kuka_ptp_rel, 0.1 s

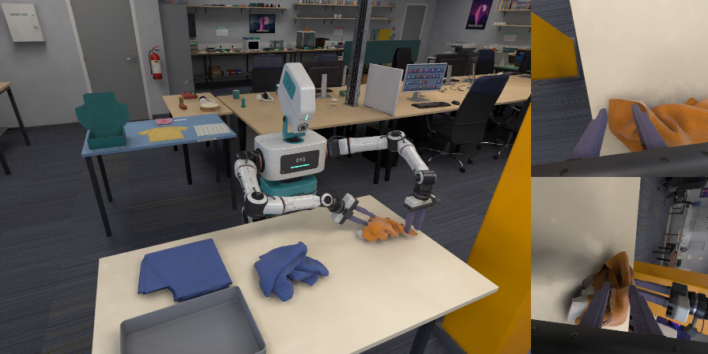R joints 83 16 -97 105 -127 26 -57, 421 213 828, 20 85 -48, 12 47 88, 36. L joints 114 55 -123 82 -74 79 -158, 513 390 790, 0 0 -100, 0 -100 0, 47. Torso joints 204. Base. Camera 1303 -677 1635, -82 35 -46, 39 92 1

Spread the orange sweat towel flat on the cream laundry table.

R: PTP_REL {A1 0.06, A2 -0.16, A3 -0.11, A4 -0.34, A5 0.26, A6 -0.21, A7 -0.21}
R: GRIP(12.8)
